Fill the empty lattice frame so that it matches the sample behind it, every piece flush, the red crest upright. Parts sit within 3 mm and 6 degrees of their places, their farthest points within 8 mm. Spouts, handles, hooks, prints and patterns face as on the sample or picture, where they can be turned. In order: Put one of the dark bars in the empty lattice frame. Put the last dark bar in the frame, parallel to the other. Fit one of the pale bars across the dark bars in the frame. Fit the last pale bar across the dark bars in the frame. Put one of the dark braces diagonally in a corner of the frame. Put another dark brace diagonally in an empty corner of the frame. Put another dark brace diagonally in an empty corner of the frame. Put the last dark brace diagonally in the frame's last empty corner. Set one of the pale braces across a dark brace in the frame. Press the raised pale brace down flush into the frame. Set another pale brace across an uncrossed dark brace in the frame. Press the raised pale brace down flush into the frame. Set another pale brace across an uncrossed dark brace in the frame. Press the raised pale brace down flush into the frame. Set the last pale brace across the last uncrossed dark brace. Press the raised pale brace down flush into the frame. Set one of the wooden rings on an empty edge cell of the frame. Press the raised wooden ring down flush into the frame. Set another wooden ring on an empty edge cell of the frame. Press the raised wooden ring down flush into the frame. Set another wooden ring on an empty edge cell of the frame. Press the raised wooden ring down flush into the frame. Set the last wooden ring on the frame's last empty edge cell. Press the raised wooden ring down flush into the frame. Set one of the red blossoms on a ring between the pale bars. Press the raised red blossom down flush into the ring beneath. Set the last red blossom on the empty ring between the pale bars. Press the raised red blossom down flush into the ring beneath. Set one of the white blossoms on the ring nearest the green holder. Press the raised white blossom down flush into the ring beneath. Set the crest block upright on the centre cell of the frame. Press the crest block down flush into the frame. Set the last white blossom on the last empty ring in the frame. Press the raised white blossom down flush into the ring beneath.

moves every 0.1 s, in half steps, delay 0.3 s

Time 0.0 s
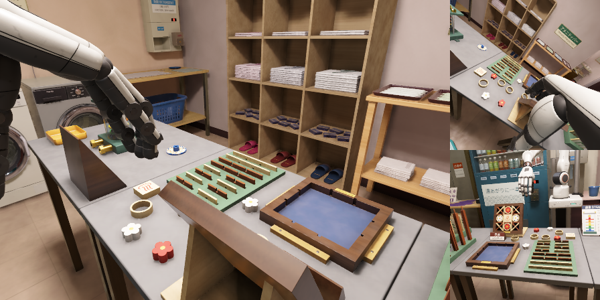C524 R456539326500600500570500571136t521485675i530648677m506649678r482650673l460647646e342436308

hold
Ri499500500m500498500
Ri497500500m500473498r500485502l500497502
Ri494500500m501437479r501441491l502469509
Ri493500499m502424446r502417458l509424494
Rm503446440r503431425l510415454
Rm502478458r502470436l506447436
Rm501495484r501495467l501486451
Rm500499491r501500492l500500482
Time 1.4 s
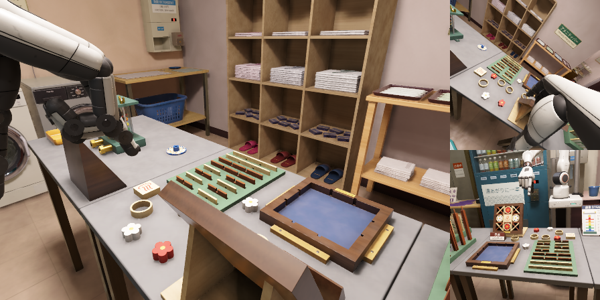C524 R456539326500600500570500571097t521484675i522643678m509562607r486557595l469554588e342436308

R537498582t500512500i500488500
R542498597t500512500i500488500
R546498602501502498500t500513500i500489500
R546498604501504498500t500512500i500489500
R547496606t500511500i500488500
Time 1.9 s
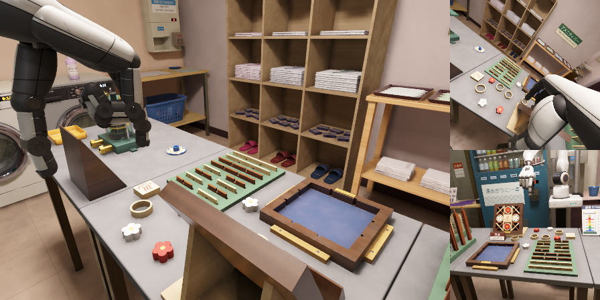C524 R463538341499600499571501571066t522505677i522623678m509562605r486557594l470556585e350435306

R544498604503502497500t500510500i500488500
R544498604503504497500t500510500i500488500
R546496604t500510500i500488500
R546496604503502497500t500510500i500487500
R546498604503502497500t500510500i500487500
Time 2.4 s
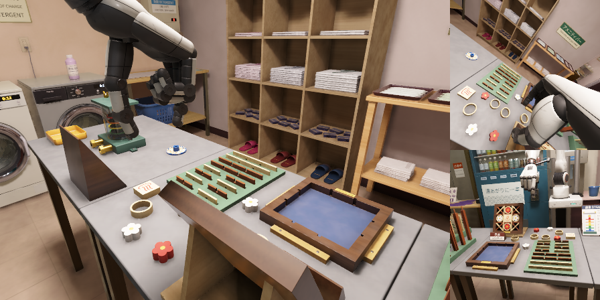C524 R475538369499600499572502569039t522523677i522605678m509562605r486557594l470556585e368435311

R547498606503502497500t500511500i500488500
R546496604503504497500t500511500i500493500
R546496604t500511500i500496500
R546496602t500500499i500497499
R544498602503502497500t500503499i501494498m500500498r500500498l500500498
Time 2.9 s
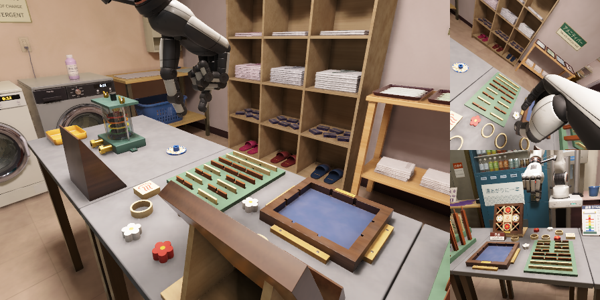C524 R488538397499600499574501567013t522539677i522586679m509562605r486557594l470556585e385441323

R544498602503504497500t500502500i500500499m500500501r499500500l500500499
R542496595i500502501m500500501
R540496585t499503500i499503501r500500501l500500501
R530500563501502498500t500501500i500499500
R517506537t500506499i501494498m500500497r500501497l501500498
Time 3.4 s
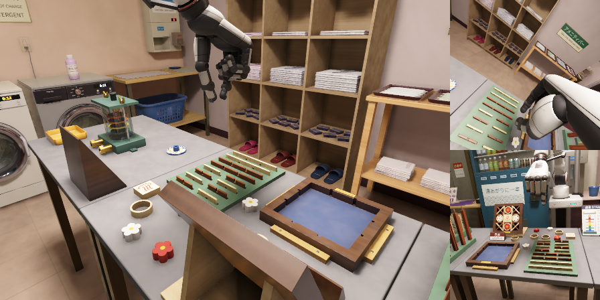C524 R500537425499600500576501565003t522547676i523581677m509562605r486557593l470556584e401453339

R506504515t500501500i500499500m500500499r500500499l501500500
R502500501t500503499i500498499m500500499r500500499l501500499
Rt499499501i499504501m500500502r500500502l500500501
Rt500499501
Rm500500501
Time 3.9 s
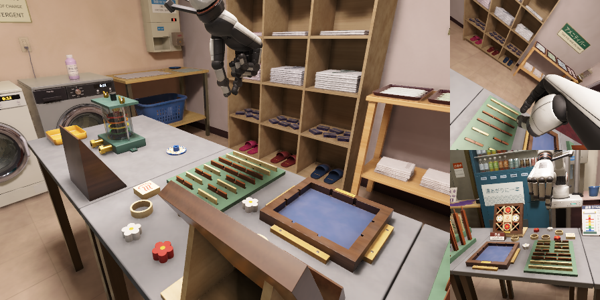C524 R506538438500600500576501565000t522551676i523580677m509562604r486557592l470556584e406461346

hold
hold
R497496497
hold
hold
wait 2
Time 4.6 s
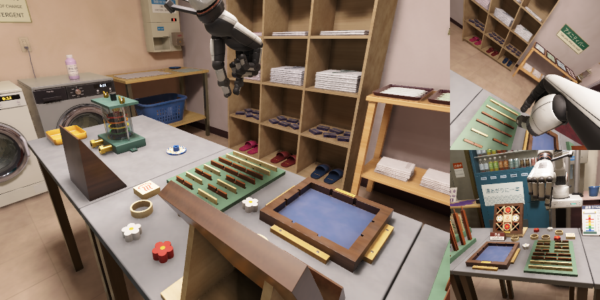C524 R506538437500600500576500565001t521550677i522582678m509562606r486557594l470556584e405460346

R498498499
R496498501 B500499500
R494498501 B501497500
R492498502 B501496500
R492498502 B502496500
R488498503 B502495500
R486496503 B502494500
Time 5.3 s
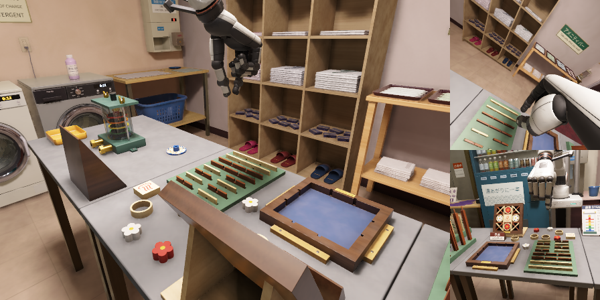C524 R506538437500600500576500565001t521550677i522582678m509562606r486557594l470556584e406460346

R486498503 B502493500
R485496506 B503492500
R481500507 B503491500
R481498507 B503490500
R481498507 B503490500
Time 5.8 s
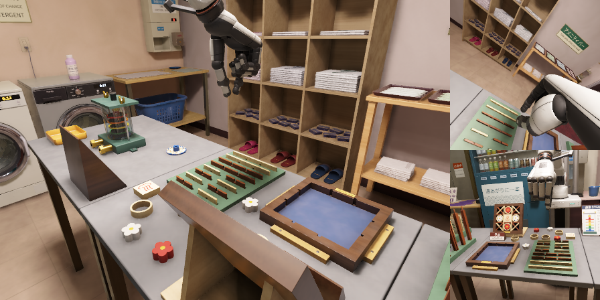C524 R506538437500600500576500565001t521550677i522582678m509562606r486557594l470556584e407459344

R480496509 B504489500
R476498510 B504489500
R476498510 B504488500
R474498511 B504487500
R474498511 B504486500
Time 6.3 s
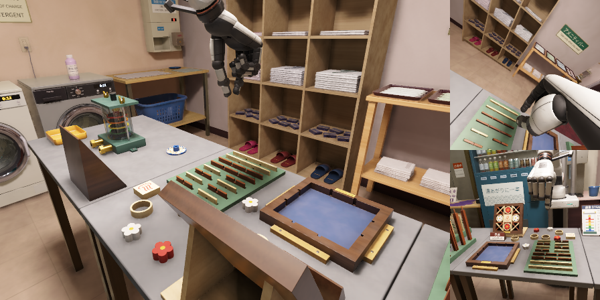C524 R506538437500600500576500565001t521550677i522582678m509562606r486557594l470556584e409457342

R474498511 B504486499
R470498512 B505486499
R472498511 B505485500
R470500513 B505485500
R470498512 B505484500
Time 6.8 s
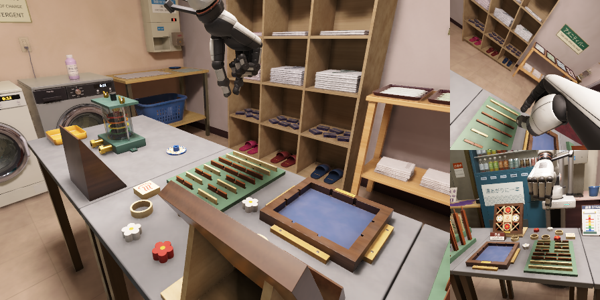C524 R506538437500600500576500565001t521550677i522582678m509562606r486557594l470556584e413455338

R468496512 B506484500
R468498514 B506484500
R467498516 B505484500
R470498512 B505484500
R468496512 B505484500
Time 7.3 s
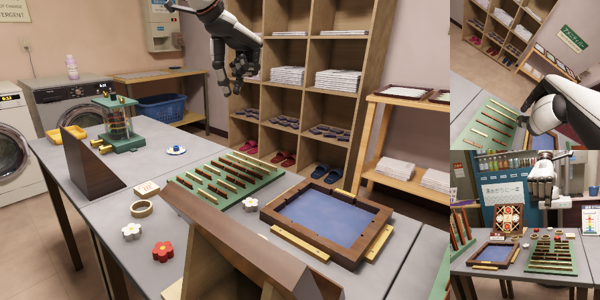C524 R506538437500600500576500565001t521550677i522582678m509562606r486557594l470556584e418453335

R468498514 B506483500
R468500514 B505483500
R468498514 B505483500
R470498512 B505484500
R470496512 B506484499
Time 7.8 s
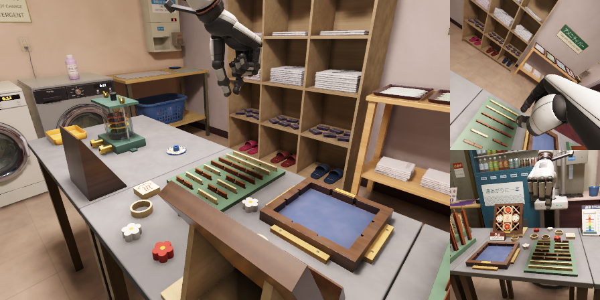C524 R506538438500600500576500565001t521550677i522582678m509562606r486557594l470556584e423452332

R470498513 B506485499
R472498513 B505485500
R470500512 B505485500
R469498510 B505485500
R474498511 B504486500
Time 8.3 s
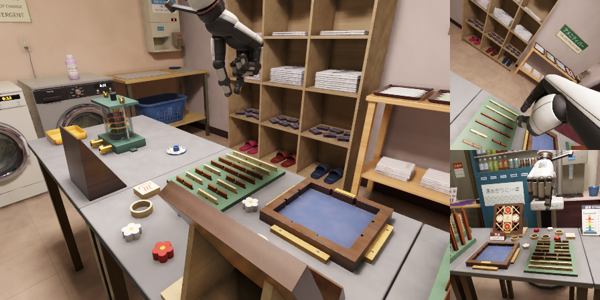C524 R507538438500600500576500564001t521550677i522582678m509562606r486557594l470556584e428451329

R472498513 B504486500
R475496508 B504487500
R477496508 B504488500
R478498510 B504488500
R480498509 B504489500
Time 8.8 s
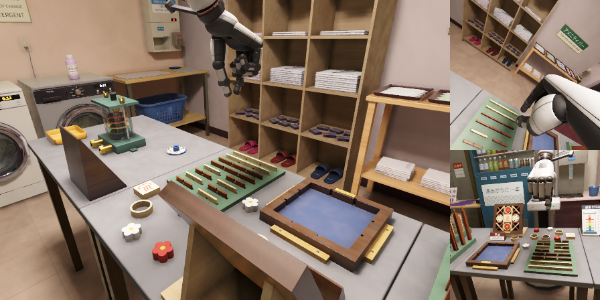C524 R506538438500600500576500564001t521550677i522582678m509562606r486557594l470556584e431451326

R481498507 B504490500
R481498507 B503490500
R481498507 B503491500
R484498504 B503492500
R487498505 B503493500
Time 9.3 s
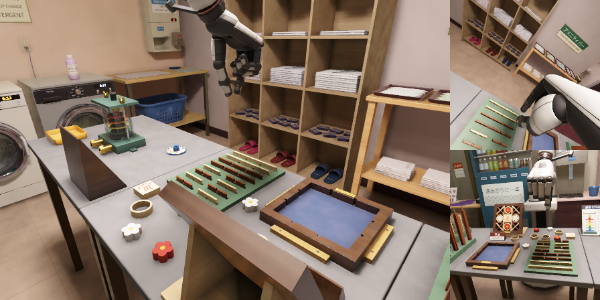C524 R507538438500600500577500564001t521550677i522582678m509562606r486557594l470556584e435450324

R488498503 B502493500
R490498502 B501494500
R490498500 B501496500
R492498500 B501497500
R494498501 B501497500
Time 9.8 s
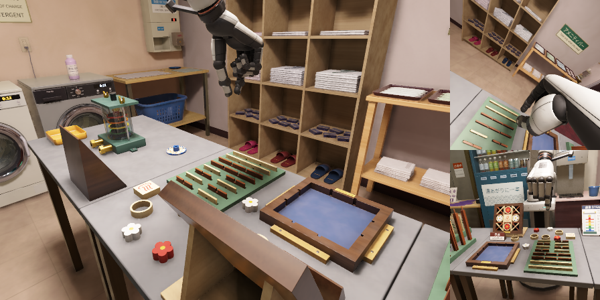C524 R507538438500600500576500565001t521550677i522582678m509562606r486557594l470556584e438450322

hold
hold
hold
hold
R500502498
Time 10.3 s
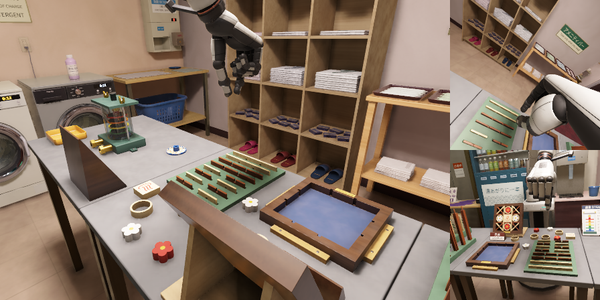C524 R507538438500600500576500565001t521550677i522582678m509562606r486557594l470556584e439450322

R500510498e500514502
R499522496e500526500
R501532496e500536500
R501538498e500540502
R500550498e501544504
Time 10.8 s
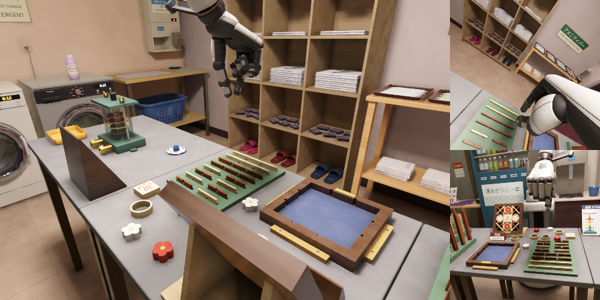C524 R506539438500600500576500564001t521550677i522582678m509562606r486557594l470556584e439451322

R500548498e500544502
R499544496e500544500
R501540496e500544500
R499540496e500544500
R500540498e500544502
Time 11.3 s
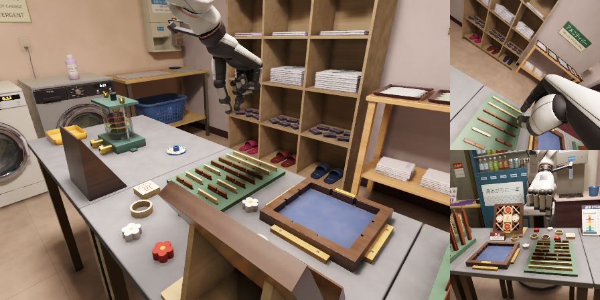C524 R506552438500600500576500565001t521550677i522582678m509562606r486557594l470556584e439464323

R500540498e500544502
R501540498e500544502
R500542498e500544500
R500540498e500542500
R499538496e500542500
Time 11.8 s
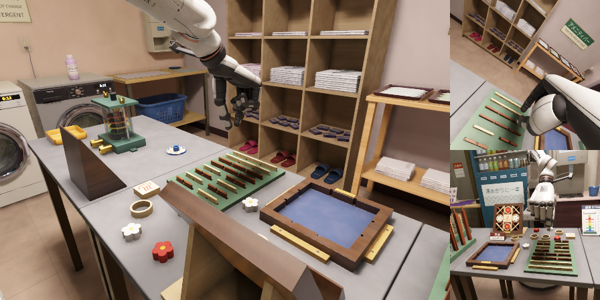C524 R506563438500600500576500565001t521550677i522582678m509562606r486557594l470556584e439474323

R501538496e500542500
R501540498e500544500
R500540498e500544502
R500540498e500544500
R500540498e500542500
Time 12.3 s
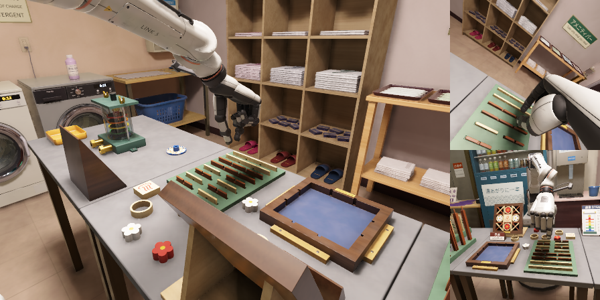C524 R507576438500600500576500565001t521550677i522582678m509562606r486557594l470556584e439488323

R500538498e500542500
R500534498e500540500
R500526498e500538498
R500516498e500530498
R501506498
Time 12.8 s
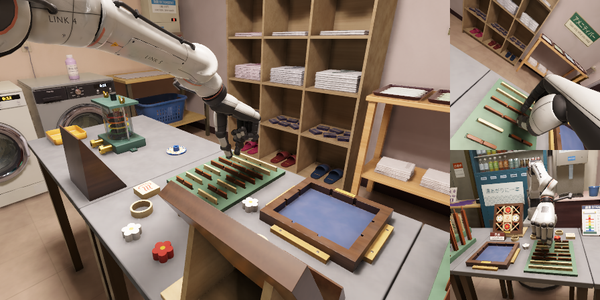C524 R506586438500600500576500565001t521550677i522582678m509562606r486557594l470556584e439497323

hold
hold
R499500496
hold
R500500498
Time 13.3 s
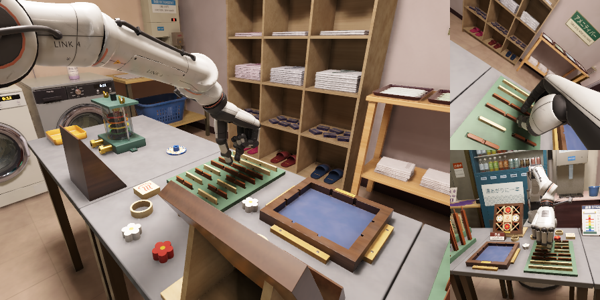C524 R507590438500600500576500565001t521550677i522582678m509562606r486557594l470556584e439503322

R496508499
R491516498502500500500
R491522496
R495522495
R498520499
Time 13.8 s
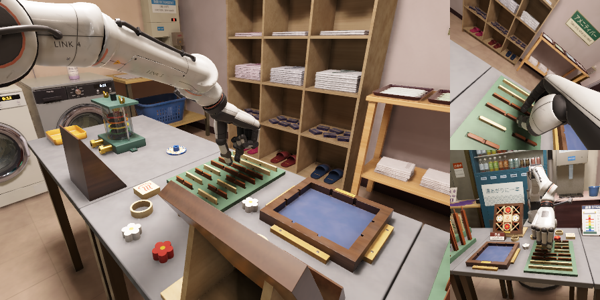C524 R506591438500600500576500564001t521550677i522582678m509562606r486557594l470556584e439503322

R500520498t500503500i500499500
R500516498t500506500i501496500
R500512498t500506500
R500508498t500506500i501496500
Rt500501500i499500500
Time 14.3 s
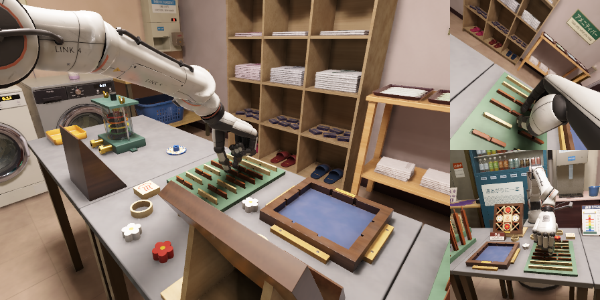C524 R505597438500600501576499565001t522550677i522582678m509562606r486557594l470556584e439503323

Rt500504498i500496498m500500499r500500499l501500499
Rt501508497i501492497m500500495r500500496l501500496
Rt501510496i502490497
Ri501492498m500500495r500500496l501501496
Rm500500495r500500496l501501496
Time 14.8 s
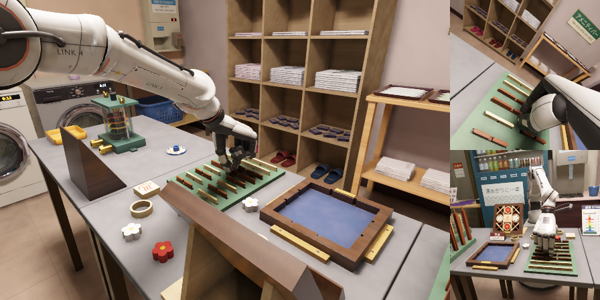C524 R505599438500600501576499565000t521555677i523579678m509562605r486557593l470556584e439504323

Rr500500496
R499500496m500500496r500501496l500501497
R499490496t501510497m500500496r500501496l500501497
R501476496
R506452492m500500496r499501496l500501497
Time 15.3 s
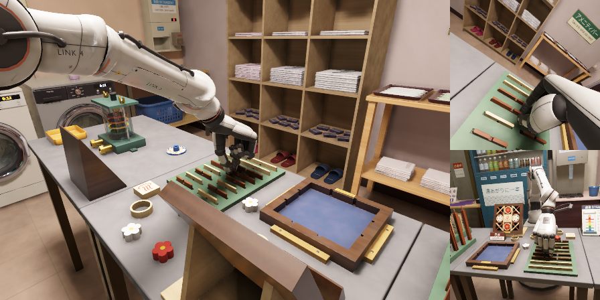C524 R505599438500600501576499565000t521555676i523577678m509562597r486557586l470557577e439504323

R517434486499500502500m500500496
R547444466495500505500
R575472444492500508500i501492497m500501497r500502498l500501499
R590490432492500510500
R590496430492498510500
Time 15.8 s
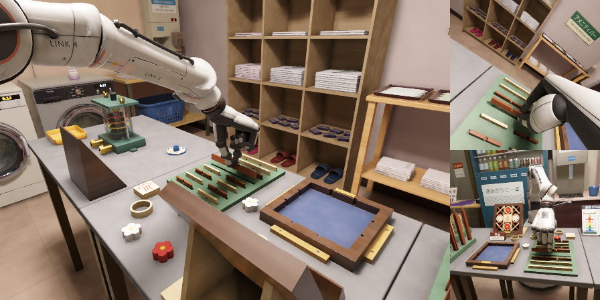C524 R506590436500600501576499564000t521556676i523578678m509562592r486558581l469559573e439502321

R590498430490500509500
R594498429490500509500
R590498432492500508500
R590498430492500508500
R590498430490500509500
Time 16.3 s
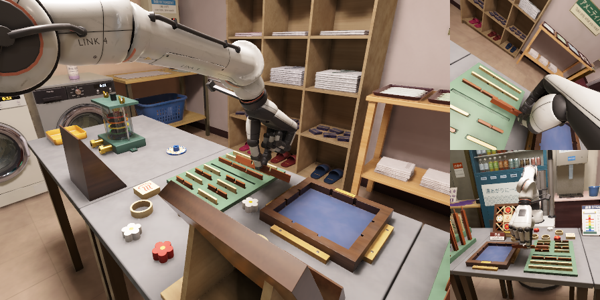C524 R531587417491599492576512564000t521556676i523578678m509564589r486560580l469560572e452506318

R592500430490500509500
R585502436491500506500
R576502442491500506500
R559510455493500506500
R540520470495500503500
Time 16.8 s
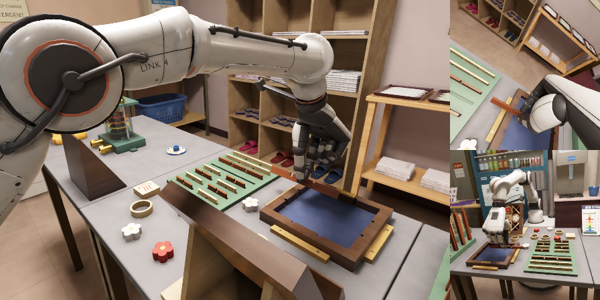C524 R555587398482597484574524563000t521556676i523578678m509564589r486560580l469560572e468517318

R518524483
R505524495
R498514499
R498506500
hold
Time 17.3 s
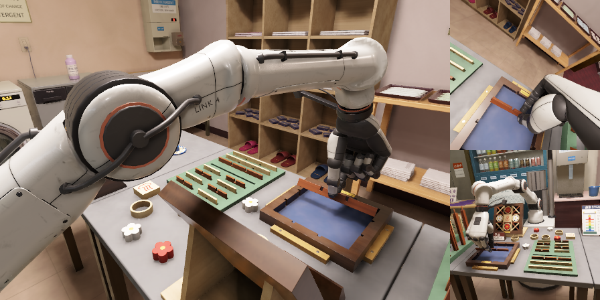C524 R567591389478595479573530562000t521556676i523578678m509564589r486560580l469560572e476525319

hold
hold
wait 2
R498496499503500497500
R498496500507502494500
R498496500508502492500
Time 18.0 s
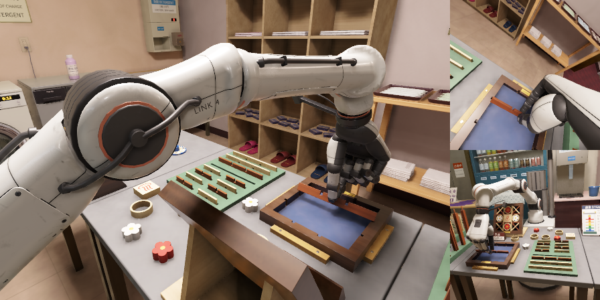C524 R567593389479595479573530562000t521556676i523578678m509564589r486560580l469560572e476525319

R498500500506502492500
hold
R498502500501500498500
R500504502
R502504501
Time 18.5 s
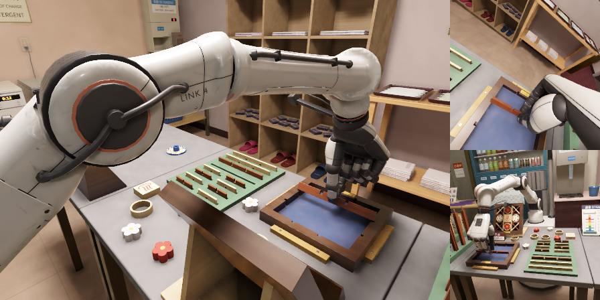C524 R567593390483597484575523562000t521556676i523578678m509564589r486560580l469560572e472519316

R502502501501500498500
R500502500505500495500
R495500495512500489500
R492500492520500481500
R489500488523502476500
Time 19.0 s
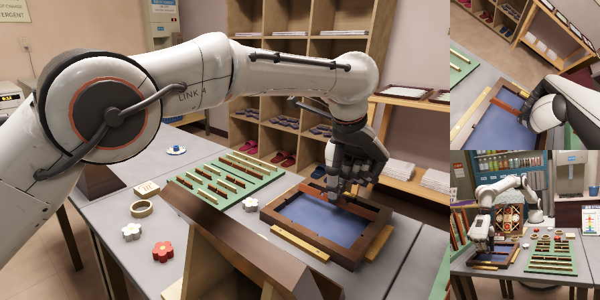C524 R568594391485598485575521562000t521556676i523578678m509564589r486560580l469560572e471518316

R489500488523502476500
R489502488525500477500
R491500488523500478500
R495500489513500486500
hold
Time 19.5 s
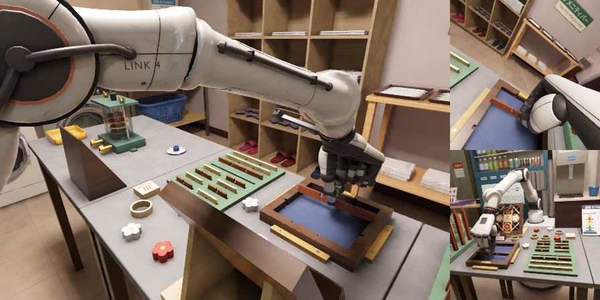C524 R567595390503600503577496564000t521556676i523578678m509564589r486560580l469560572e459504306

R500498500500500500500
hold
hold
hold
hold
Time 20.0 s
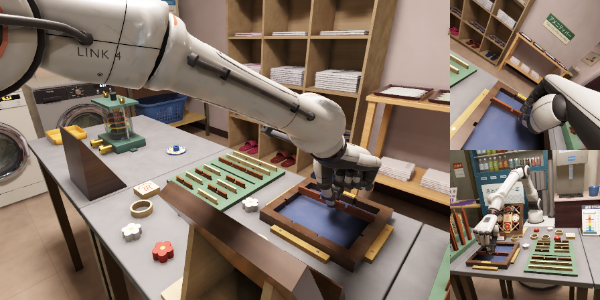C524 R566595389511599511576484563000t521556676i523578678m509564589r486560580l469560572e456501304

R498504499t503516495i503484494m500500502r499501501l501499501
R498510499t504526490i505475489
R498514499t504529488i505472487m500500501
R500514498i503471486m500500499r500501499
R498516499l500501499
R498514499
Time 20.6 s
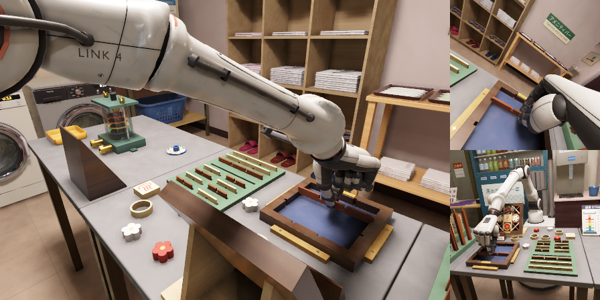C524 R566596389511599511576484563000t523557676i526578678m509564590r485560581l469559573e457502304

Ri504472487
hold
hold
hold
hold
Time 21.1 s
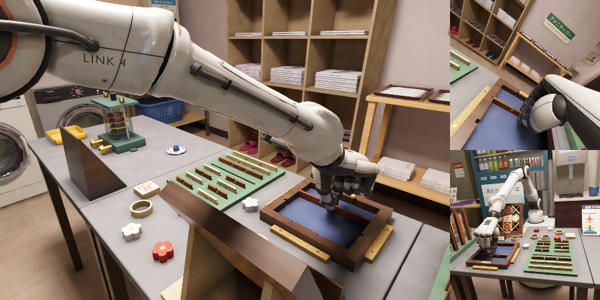C524 R566599389512599511576484563000t521557676i524577678m509564590r486561580l469560572e457502304

R498502499t504522491i503477490m500501499r500500499
R498500499t502515495i501484494
R498498499t500505498i499494498m500499500
R498496499t498500500i498500500m500499501r500500501
Rt500499500i500501500
R498494499t500499500i500501500
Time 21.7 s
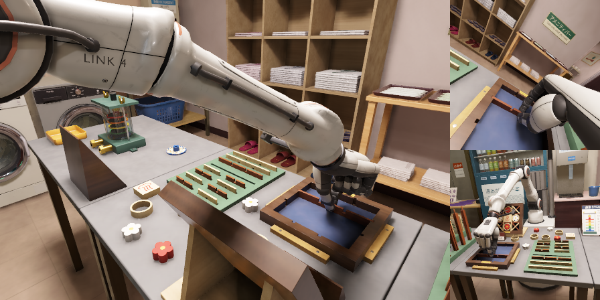C524 R566599389511599511576484563000t522556676i525578678m509564589r486561579l469560572e457502304

R500486498t500498499i500502499
R498474500
R488458509t500497500m500500501r500500501l500499501
R475450525498500500500t500497501i499501501m500500503r500498506l501497504
R454462546497500503500i498501501m500498510r500499506l502496506
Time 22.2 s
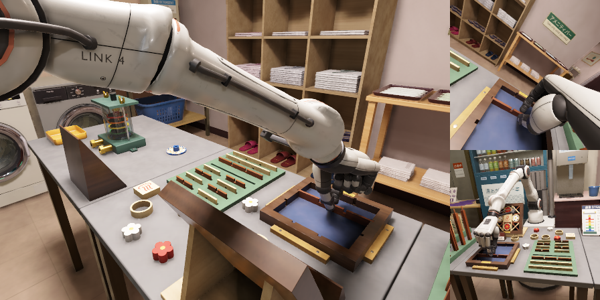C524 R566597389511599511576484563000t521554676i525580678m509563590r486561580l469560572e457502304

R434484566497500505500t500498501m500499507r500499504l501499506
R426496574497500505500i499501500m500497507r500497505l500499504
R424496576495498503500m500499505r500497505
R424498574495498503500m500499505r500499506l500500502
R422498577497500505500r500500503l501500502
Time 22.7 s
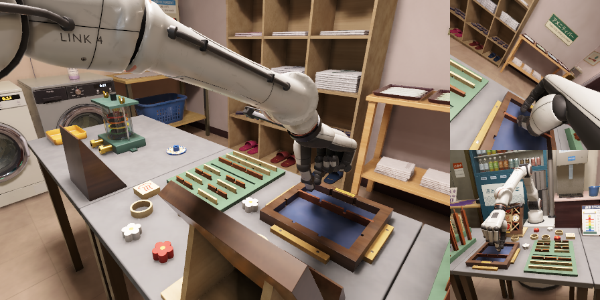C524 R555589401509599510576487563001t521550677i523582678m509562598r486559587l469556579e452500306

R424498574497500505500m499501502r500500502l501500502
R424498576497498505500m499501502r500500501l501500502
R424498576497498505500m500501502l500500502
R424498574497500505500m500501501
R427498572497500505500
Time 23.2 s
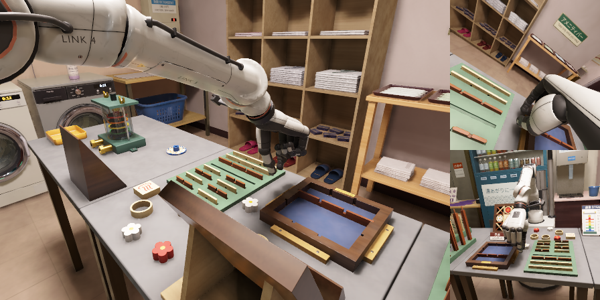C524 R532589423505600505576493564001t521550677i523583678m509561604r486557593l470556583e446501315

R435500563497498505500l501500501
R450506549497498505500
R464514536
R482520517
R493520504
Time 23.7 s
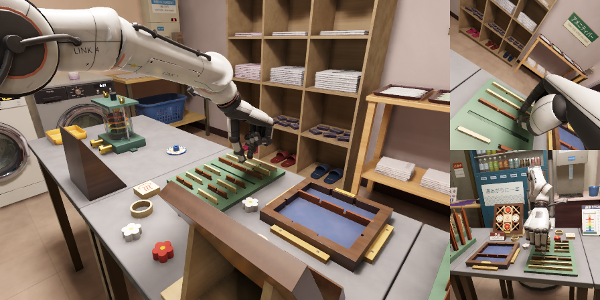C524 R515589440501600502576498565001t521550677i523583678m509562605r486557593l470556584e443505324

R500512498
hold
hold
hold
hold
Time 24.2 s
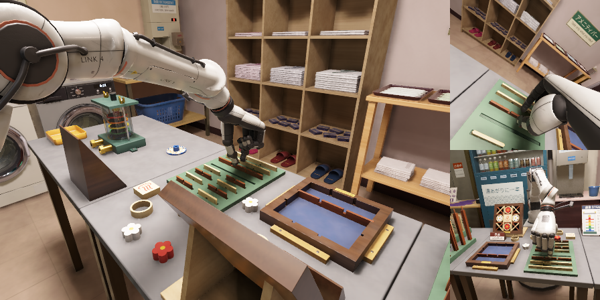C524 R511594444500600501576499565001t521550677i523583678m509562605r486557594l470556585e443508328

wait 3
R499504496
R499512496
R500516498
R500514500t500504500i500497500
R500514498t500506500i500495500
R500512498t500506500i500494500
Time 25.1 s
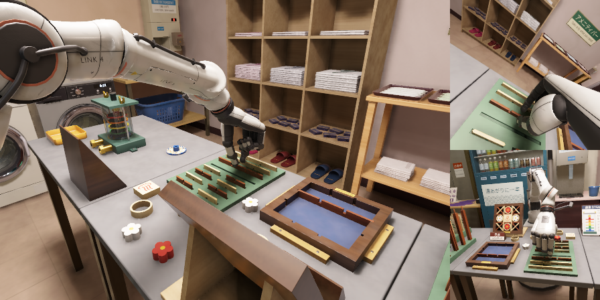C524 R511596444500600501576499565001t521550677i523583678m509562605r486557594l470556585e443508328

Rt500506500i501494500
Rt500502499i500497499
R501500496t501506498i501494498m500500498r500500499l500500499
Rt501509496i501491496m500499495r500500496l500500496
Rt501511496i502490496l501500496
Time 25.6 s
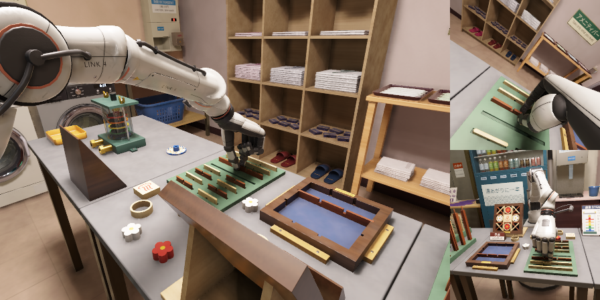C524 R511599444500600501576499565000t521555678i523579679m509562605r486557594l470556585e443509329

Ri502489496m500500495r500500496l501501496
Rm500500495r500500496l501501496
Rr500500496
R500496498m500500496r500501496l500501497
R500486498m500500496r500501496l500501497
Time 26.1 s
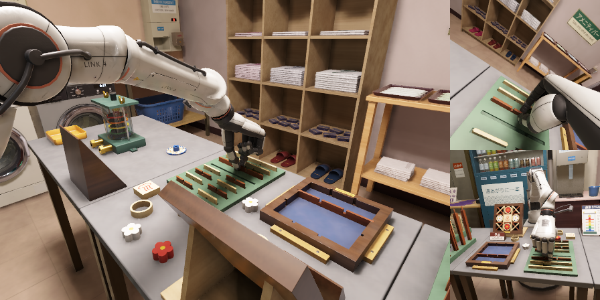C524 R511599444500600501576499565000t521556676i523578678m509561600r486557589l470556580e443509329

R500472498
R506448490m500500496r499501497l500501497
R515436478499498502500
R537446450495498505500m500501497r499502498l500501498
R555474423492500508500
